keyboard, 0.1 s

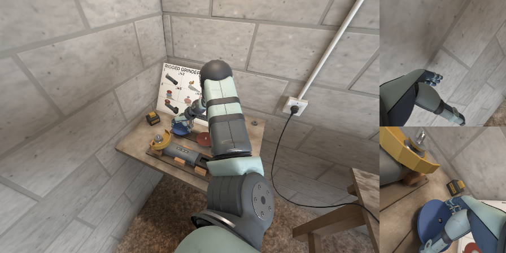R -50 591 579, 0 100 0, -90 0 44, 81, tips 13 -15 101, 18 91 103, 3 92 105, -11 88 102. L -464 376 54, -6 100 -1, 85 5 -52, 81, tips 13 11 103, 18 -89 104, 3 -90 105, -10 -90 102. Base. Head -58 45. Camera 629, 0 70 71, 100 0 0

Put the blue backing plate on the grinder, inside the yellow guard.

R> r11 x2
